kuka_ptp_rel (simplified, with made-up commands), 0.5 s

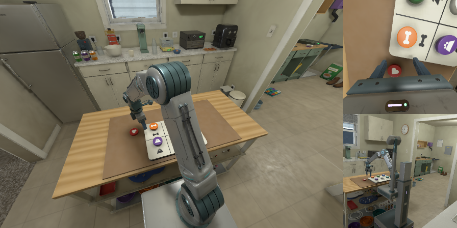R joints -12 28 10 102 -12 52 104, 536 152 88, 1 -8 -100, -97 -26 1, 74. Torso joints 415. Base. Camera 2 124 651, 69 -22 -69, -30 -95 0

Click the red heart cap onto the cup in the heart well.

PTP_REL {A1 -3.07, A2 5.01, A3 1.40, A4 -4.96, A5 2.80, A6 -0.62, A7 2.01}
